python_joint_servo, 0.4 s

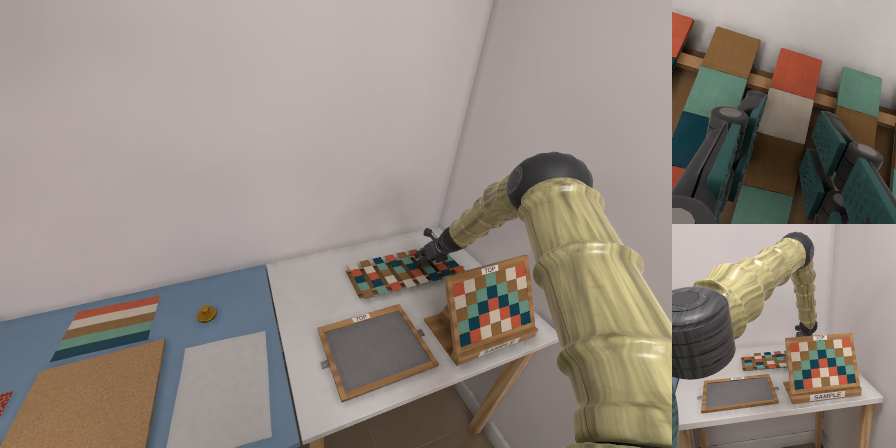R joints 106 18 2 68 53 -15 97, 1004 -399 44, 54 15 -83, 27 -96 0, 37. Torso joints 736. Base. Camera 139 -5 803, 83 -3 -56, -4 -100 0
arm.servo_j([1.857, 0.309, 0.028, 1.180, 0.923, -0.258, 1.694])
arm.gripper.move(0.037)
torso.move(0.736)
base.move(0.000, 0.000, 0.000)

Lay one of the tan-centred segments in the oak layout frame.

arm.servo_j([1.871, 0.305, 0.021, 1.190, 0.922, -0.260, 1.700])
arm.gripper.move(0.031)
